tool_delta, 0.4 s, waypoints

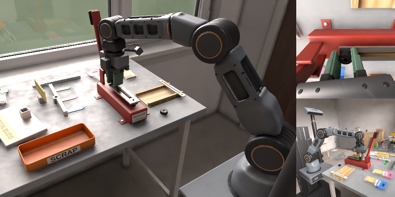R -98 420 793, 1 100 0, 72 -1 -69, 25. Camera 504, 3 53 85, 100 -5 0

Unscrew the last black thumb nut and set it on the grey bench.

R500501500500499397476
